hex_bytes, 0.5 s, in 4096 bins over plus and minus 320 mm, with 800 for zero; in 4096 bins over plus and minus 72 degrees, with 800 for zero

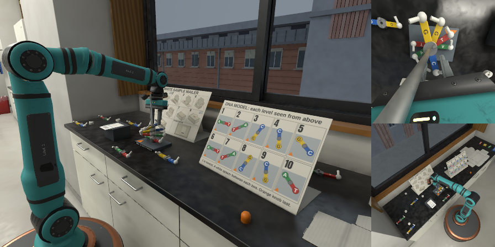R -162 311 1075, -7 99 -15, -89 1 46, 32. Base. Camera 1231, 0 28 96, 100 1 0

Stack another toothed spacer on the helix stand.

81D7FF67E800800800B5A800800800
